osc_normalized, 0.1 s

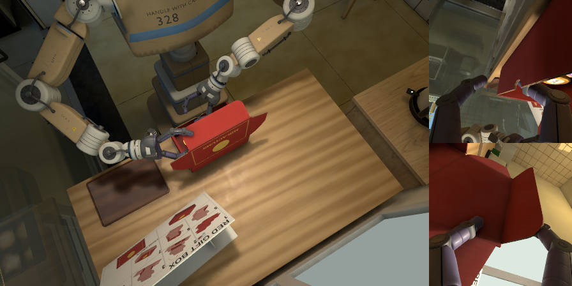R 493 -193 1015, 39 92 1, -38 15 91, 59, tips 0 -33 145, 0 42 147. L 340 -124 866, 9 -72 -69, 94 29 -18, 39, tips 0 29 146, 0 -27 146. Base. Camera 785 -264 1808, -31 16 -94, 49 87 -1

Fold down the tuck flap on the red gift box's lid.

[-0.001, -0.001, -0.066, 0.012, 0.035, -0.043, 0.04, 0.000, -0.008, 0.001, 0.000, -0.010, 0.001, 0.000, 0.000, 0.000, 0.000, 0.000, 0.000, 0.41, 0.000, 0.000, 0.000, 0.000, 0.000, 0.000, 0.000, 0.000, 0.000]
